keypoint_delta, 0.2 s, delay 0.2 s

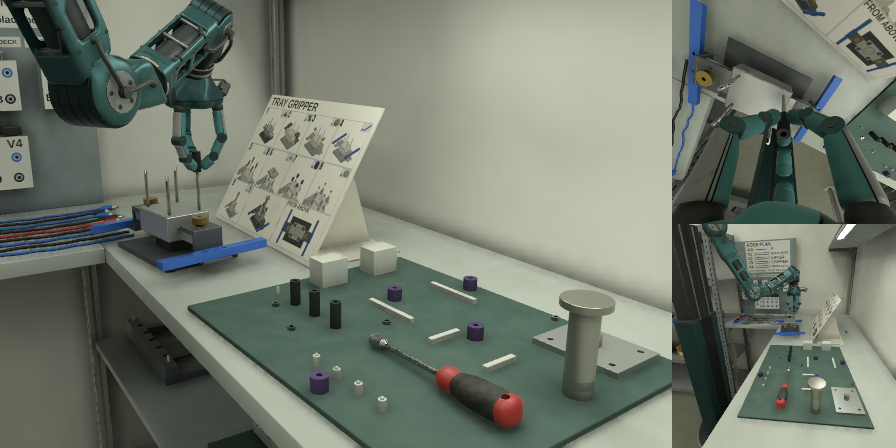R -243 188 1138, 0 100 0, 58 0 -81, 10, tips 0 -13 153, 11 6 153, -12 7 152. Base. Camera 361, 0 26 97, 100 0 0

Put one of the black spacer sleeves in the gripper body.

R500505500506501492494501509t500508496i493494496m506495497
